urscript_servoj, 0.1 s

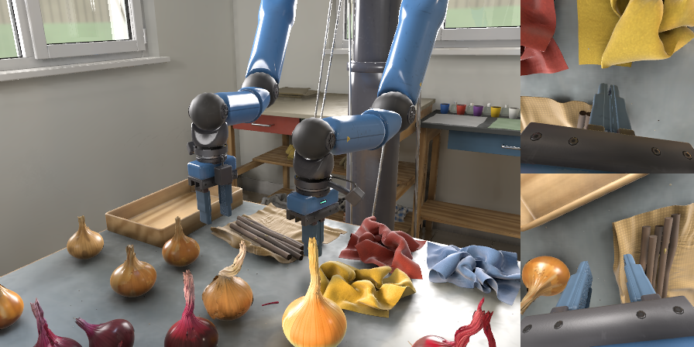R joints -18 34 64 0 -97 -63, 604 -43 68, 0 1 -100, -99 15 0, 45. L joints -4 23 75 0 -98 -98, 575 182 33, 0 0 -100, 98 -20 0, 2. Torso joints 656. Base. Camera 1262 589 452, -75 -58 -31, -60 80 -3
servoj([-0.3158, 0.5864, 1.1130, 0.0055, -1.6988, -1.1065]) # right
rq_move(133) # right
servoj([-0.0660, 0.4045, 1.3005, 0.0042, -1.7063, -1.7098]) # left
rq_move(249) # left
set_torso([0.656])
set_base([0.000, 0.000, 0.0000])

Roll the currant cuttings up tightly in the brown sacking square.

servoj([-0.0661, 0.4021, 1.2714, 0.0045, -1.6752, -1.7094]) # left
rq_move(255) # left
set_base([0.000, 0.000, 0.0001])
